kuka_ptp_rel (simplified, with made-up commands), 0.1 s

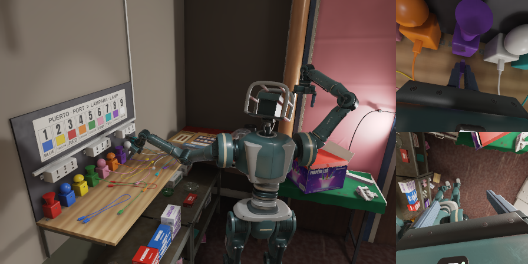R joints 2 143 34 90 -31 111 -152, 303 -285 415, 0 0 -100, 0 -100 0, 110. L joints 54 31 58 68 -32 -82 -5, 384 781 50, 20 53 -82, 94 -34 1, 12. Torso joints 498. Base. Camera -1227 399 827, 94 -4 -35, -4 -100 0

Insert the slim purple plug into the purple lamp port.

L: PTP_REL {A1 0.33, A2 0.51, A3 -0.13, A4 -0.90, A5 0.00, A6 0.29, A7 0.13}
L: GRIP(0.0)
